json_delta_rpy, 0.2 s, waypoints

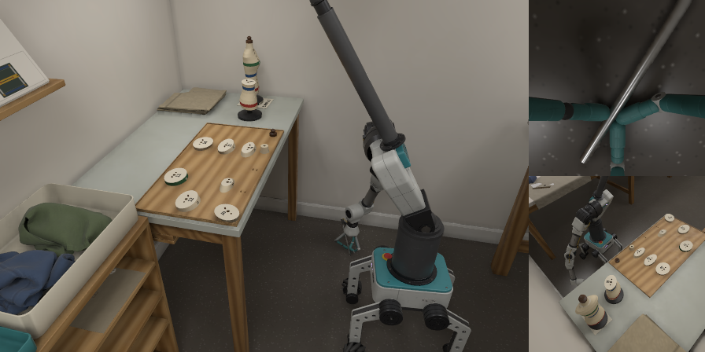R 209 -516 -21, 0 0 -100, -99 -15 0, 4, tips 0 -14 166, 4 3 167, -5 4 166. Base. Camera 384 1278 1652, 14 -83 -55, -99 -15 -3

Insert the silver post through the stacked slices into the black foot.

{"arm": {"position": {"x": -1.2, "y": 11.4, "z": 2.3}, "grip": 0.00, "thumb": {"thumb_x": 0.0, "thumb_y": 6.7, "thumb_z": -3.2}, "index": {"index_x": -6.4, "index_y": -4.5, "index_z": -3.8}, "middle": {"middle_x": 6.9, "middle_y": -4.7, "middle_z": -4.7}}, "base": {"forward": 0.0, "left": 0.1, "turn_left": 0.0}}
